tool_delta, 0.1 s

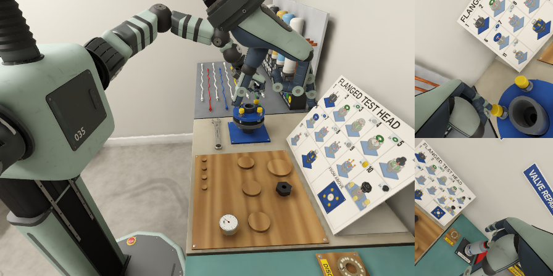R 81 146 278, -1 100 0, 99 1 -12, 61, tips 13 -11 103, 13 89 104, 5 37 62, -9 34 56. L 175 429 856, 0 100 -1, -100 0 -2, 0, tips 17 -37 68, 14 -45 106, 5 -37 63, -8 -34 55. Base. Camera 573, -4 59 81, 100 6 0

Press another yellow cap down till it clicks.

R500500500500500500499t500500500i500499501m500500500r500500500 L500500493500500500500t501500500i500502499m500500500r500500500 B500500500
